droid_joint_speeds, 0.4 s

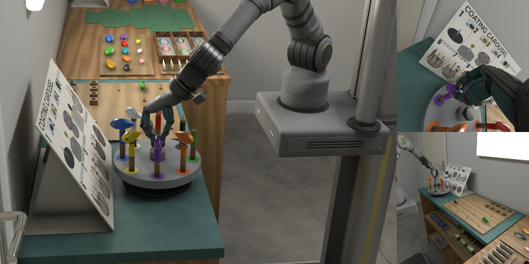R joints -42 31 -1 90 -42 42 80, 503 290 170, 0 2 -100, 98 -19 -1, 9, tips 12 28 104, 21 49 105, 5 50 105. Torso joints 582. Base. Camera 619 1561 785, -15 -89 -43, -99 14 5

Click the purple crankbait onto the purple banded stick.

[-0.01, 0.02, -0.01, 0.00, -0.01, -0.02, 0.02, 1.00, 0.000, 0.000, 0.000, 0.000, 0.000, 0.000, 0.000, 0.000, 0.000, -0.001, 0.000, 0.000, 0.000]
